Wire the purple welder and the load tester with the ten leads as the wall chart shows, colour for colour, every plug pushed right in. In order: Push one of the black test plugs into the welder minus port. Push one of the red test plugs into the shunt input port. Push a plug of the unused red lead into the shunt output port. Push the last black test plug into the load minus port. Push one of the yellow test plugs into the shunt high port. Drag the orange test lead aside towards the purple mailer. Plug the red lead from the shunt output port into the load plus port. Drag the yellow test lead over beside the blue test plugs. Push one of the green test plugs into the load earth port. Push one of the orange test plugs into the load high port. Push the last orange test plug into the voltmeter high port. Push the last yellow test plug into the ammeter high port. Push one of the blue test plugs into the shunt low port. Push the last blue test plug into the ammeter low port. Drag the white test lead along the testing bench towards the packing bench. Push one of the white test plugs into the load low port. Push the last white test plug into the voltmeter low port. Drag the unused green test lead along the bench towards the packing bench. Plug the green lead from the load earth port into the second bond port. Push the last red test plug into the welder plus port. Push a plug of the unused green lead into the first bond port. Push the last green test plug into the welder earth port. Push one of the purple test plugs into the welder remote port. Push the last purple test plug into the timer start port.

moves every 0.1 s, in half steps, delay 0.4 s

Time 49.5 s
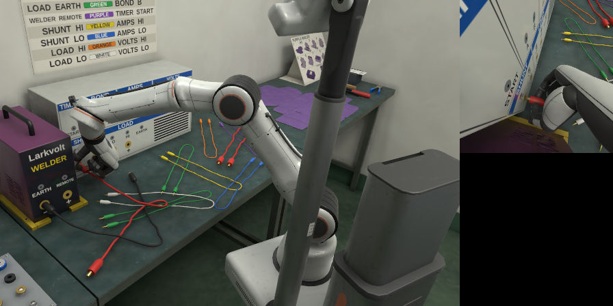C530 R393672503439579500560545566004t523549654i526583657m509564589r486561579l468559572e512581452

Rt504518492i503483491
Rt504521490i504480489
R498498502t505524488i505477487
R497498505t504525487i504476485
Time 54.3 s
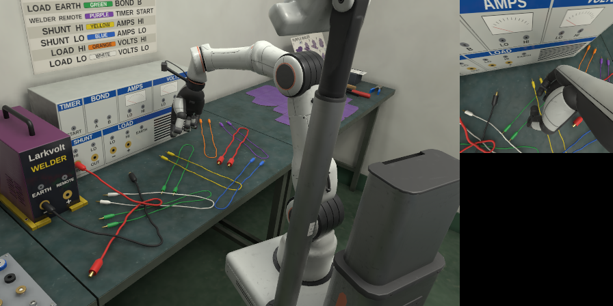C530 R466652535489582444474552582016t524540655i524593657m509562606r486557594l470556585e548566463

R573512523493452514500
R567516526492456522500
R561520528494460530500
R556524531499466535500
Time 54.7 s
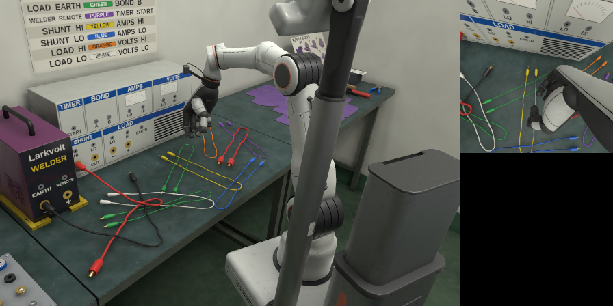C530 R484654540512580441447555564016t524540655i524593657m509562606r486557594l470556585e549568470

R550524534503470540500
R547528537508476545500
R543536540512482547500
R533542532514490538500
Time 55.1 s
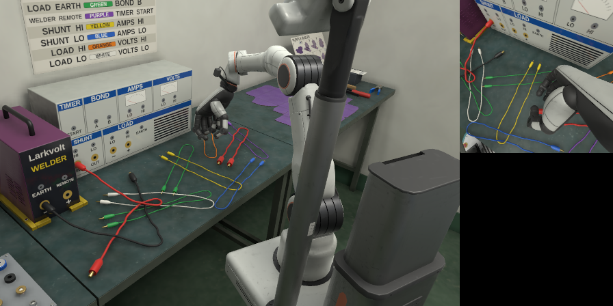C530 R498658547515580442420544540016t524540655i524593657m509562606r486557594l470556585e552571479

R525546523515494530500
R514542509508498517500
R506536499503500505500
R501522496
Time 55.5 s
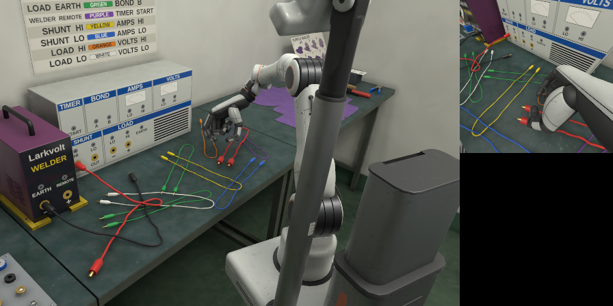C530 R506665555496586449404512527016t524540655i524593657m509562606r486557594l470556585e558575486

hold
hold
hold
R500498498
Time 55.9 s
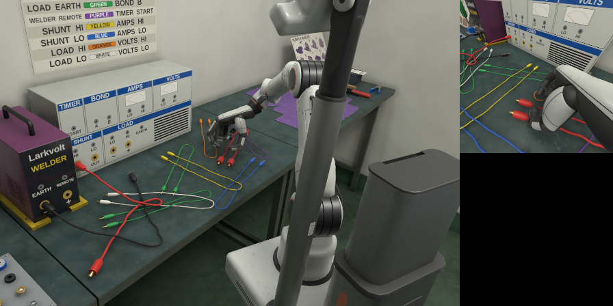C530 R508674558488588453403500526016t524540655i524593657m509562606r486557594l470556585e561577490

hold
hold
hold
hold
hold
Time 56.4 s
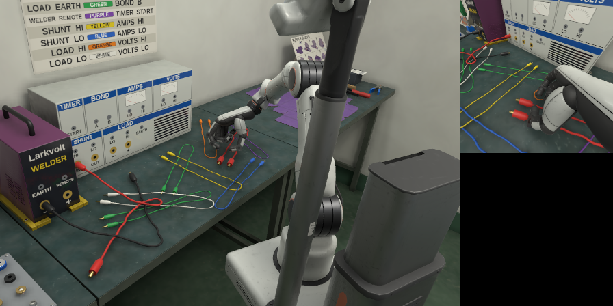C530 R508674558488588454403501526016t524540655i524593657m509562606r486557594l470556585e561577490

R500498498
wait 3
R490506484500492502500
R482512471500482502500
R476516466500480500500
R477514470500480500500
R488516480
R494520493500496500500
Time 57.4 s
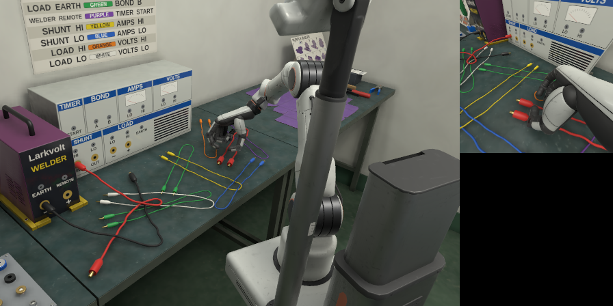C530 R507675556489588453403500524016t524540655i524593657m509562606r486557594l470556585e561577490

R488516503
R475508509
R470508511
R473506508t500499499
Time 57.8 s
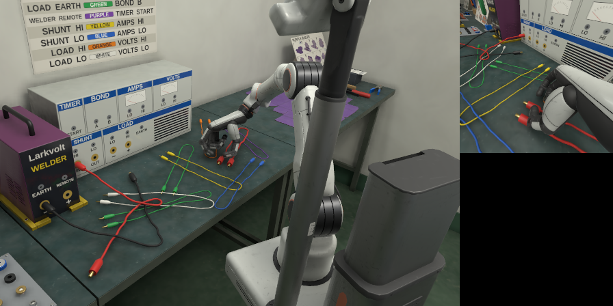C530 R503678551495588453401500511016t524540655i524593657m509562606r486557594l470556585e558579492

R488506501
R502506498
R505504497
Rt499501501
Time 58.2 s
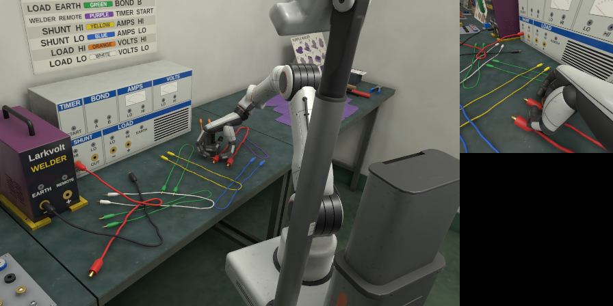C530 R499681552496588452401501510016t524540655i524593657m509562606r486557594l470556585e555581494

hold
Rt499501501
hold
Rt500502500
